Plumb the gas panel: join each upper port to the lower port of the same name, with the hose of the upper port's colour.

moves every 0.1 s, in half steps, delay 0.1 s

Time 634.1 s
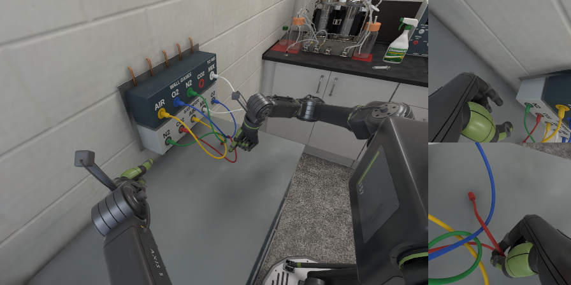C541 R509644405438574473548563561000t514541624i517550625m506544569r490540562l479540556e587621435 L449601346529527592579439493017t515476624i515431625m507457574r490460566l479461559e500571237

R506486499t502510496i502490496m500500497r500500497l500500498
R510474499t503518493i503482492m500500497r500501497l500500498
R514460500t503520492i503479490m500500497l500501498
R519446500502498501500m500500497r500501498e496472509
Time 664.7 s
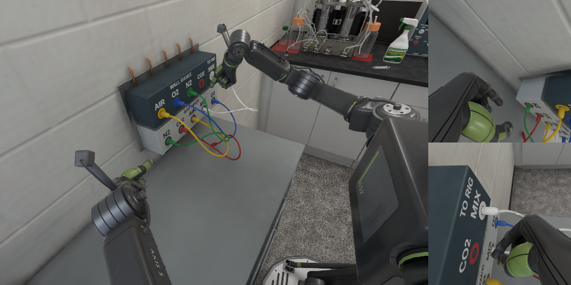C541 R491600455426568503551552568000t508547622i518549623m506543572r490540563l479539558e577595438 L449601346529527592579439493017t515476624i515431625m507457574r490460566l479461559e500571237

Ri499502502r500500503
Rt507499501i499501500m500500499r500500499l500501499
Ri500501500m501500497r500500497l501500498
Rr500500498l501500498 L506498499
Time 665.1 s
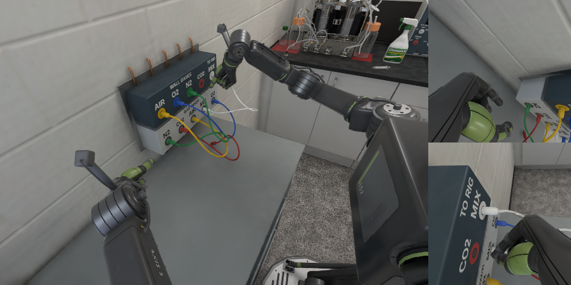C541 R491600455426568503550552569000t508547622i517548624m506544573r490541565l478539559e577595438 L449601346529527592579439493017t515476624i515431625m507457574r490460566l479461559e500571237

R504492498498500499500t507492501i500508502m500500499 L515496503
R507488497498500496500t506481502i499517503m500500502r500500502l500500501 L529494507499498502500
R510480495496500495500t506476502i499522502 L547494511496496502500
R512474493495500492500i499516501m500500502r500500502 L567492517495496504500
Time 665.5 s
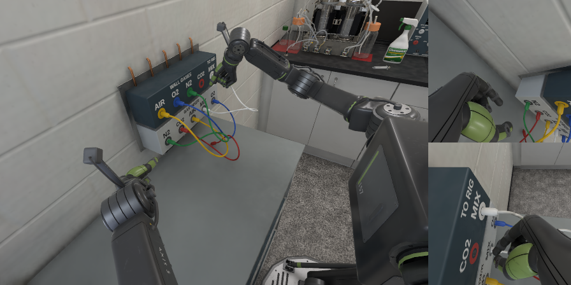C541 R492598455428569501552552568006t513532624i517563626m506544573r490540565l479539559e576594437 L454601347527529592580440495017t515476624i515431625m507457574r490460566l479461559e501567236

R514466493495498490500i499507500l500500501 L586490525493494503500
R517462492493498488500i499502500e489460495 L598490530493494503500
R519460493493500488500e497450498 L602492530493494503500e529422528
R516462494493500488500t500500501e501444498 L598498532491492503500e522442536
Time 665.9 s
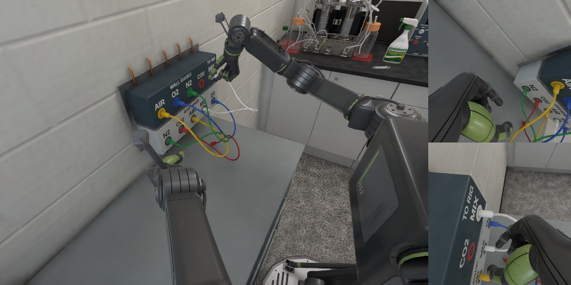C541 R495591454434575497555551566018t514524624i516570626m506544574r490540566l478539560e574586436 L473599353523534591582442501017t515476624i515431625m507457574r490460566l479461559e507551239

R512468493494498491500t501501501i499499500e502446497 L592506538491490503500
R510474495495498492500e507454497 L587514546492490505500
R509482497496500495500t501501500e504470498 L580524554490488505500
R507488497498500496500e502484497 L575534558488486507500
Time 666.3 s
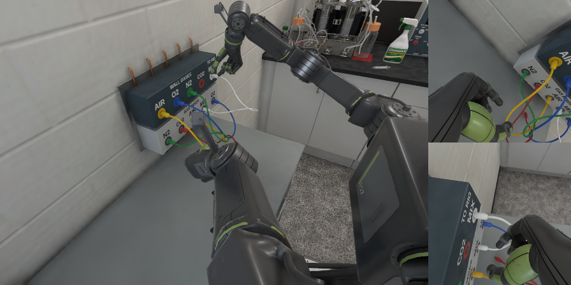C541 R497586453438578494558551564017t515524625i515569626m506544574r490540566l478539560e575576436 L492603363514542590583446512017t515476624i515431625m507457574r490460566l479461559e508543252

L572536561487484509500
R502496497 L571538563487484509500
Ri500500499 L570536562488484507500e525492628
L570540562488486507500e535498630
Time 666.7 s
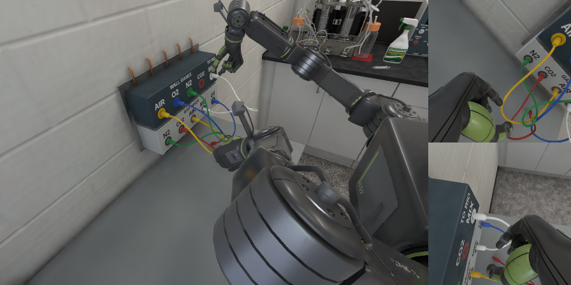C541 R497586453439579493558550564017t515525625i515569626m506544574r490540566l478539560e575575436 L504610375502550587585453525017t515476624i515431625m507457574r490460566l479461559e510542271

L563544562488486507500e524528622
L548552562488488507500e502568608
L530560560490490505500e488596592
L517566559491490503500e488610581
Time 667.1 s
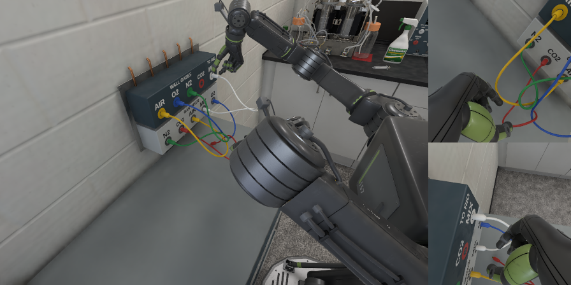C541 R498586453439579493558550564017t515525624i515569625m506544574r490540566l478539560e575575436 L516621389492557582584460537017t515476624i515431625m507457574r490460566l479461559e514547297

L507570559493492503500e496620573
L504570557495494504500e501620560
L502562549495494504500e511606550
L499548538496496502500e513584535
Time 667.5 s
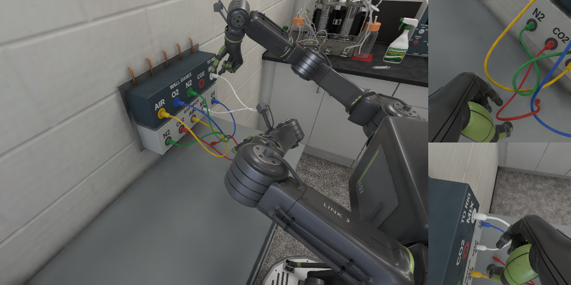C541 R497586453439579494558550564017t515525624i515569625m506544574r490540566l478539560e575575436 L517637402485561578582464544017t515476624i515431625m507457574r490460566l479461559e513572312

L498532525499498502500e510562521
L499518513499498502500e509538513
L501508503
L503500499
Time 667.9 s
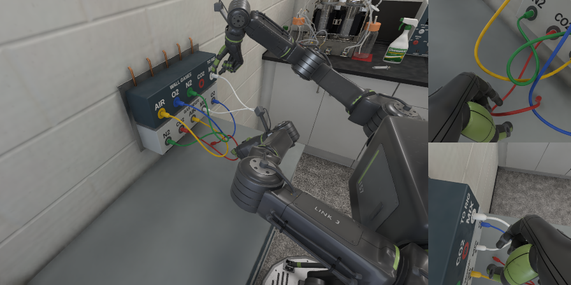C541 R497586453439579494558550564017t515525624i515569625m506544574r490540566l478539560e575575436 L516643407483563576582466546017t515476624i515431625m507457574r490460566l479461559e515586318

hold
hold
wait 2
R500496496 L499498494
R502496494 L500498493
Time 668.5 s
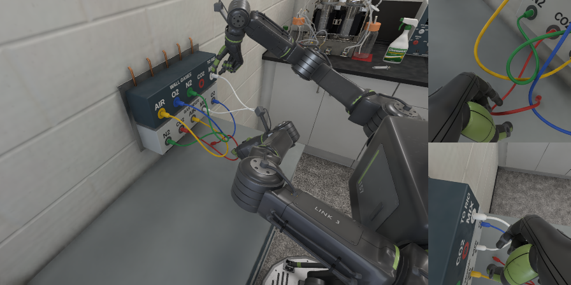C541 R497586453439579493558550564017t515525624i515569625m506544574r490540566l478539560e575575436 L516644407483563576582466546017t515476624i515431625m507457574r490460566l479461559e515586318

hold
hold
hold
L499498502
L498500506e502522504
